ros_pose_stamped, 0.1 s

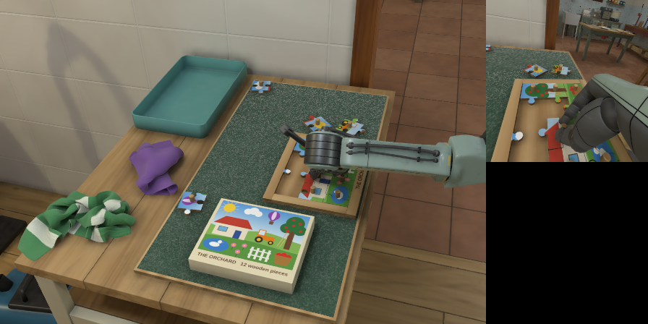R 492 169 865, 42 0 -91, 8 -100 4, 2, tips 21 41 149, 22 69 151, 8 54 76, -13 52 68. Camera -191 860 1674, 64 -44 -62, -60 -80 -6
pose: {position: {x: 0.4917, y: 0.1690, z: 0.8647}, orientation: {x: 0.975, y: 0.044, z: 0.217, w: 0.009}}
gripper: {position: 0.0015}
thumb: {thumb_x: 0.0209, thumb_y: 0.0408, thumb_z: 0.1488}
index: {index_x: 0.0223, index_y: 0.0691, index_z: 0.1510}
middle: {middle_x: 0.0079, middle_y: 0.0537, middle_z: 0.0762}
ring: {ring_x: -0.0134, ring_y: 0.0519, ring_z: 0.0676}

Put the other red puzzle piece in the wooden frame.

pose: {position: {x: 0.4917, y: 0.1690, z: 0.8656}, orientation: {x: 0.975, y: 0.044, z: 0.216, w: 0.010}}
gripper: {position: 0.0027}
thumb: {thumb_x: 0.0207, thumb_y: 0.0405, thumb_z: 0.1488}
index: {index_x: 0.0223, index_y: 0.0700, index_z: 0.1510}
middle: {middle_x: 0.0079, middle_y: 0.0537, middle_z: 0.0760}
ring: {ring_x: -0.0134, ring_y: 0.0520, ring_z: 0.0676}
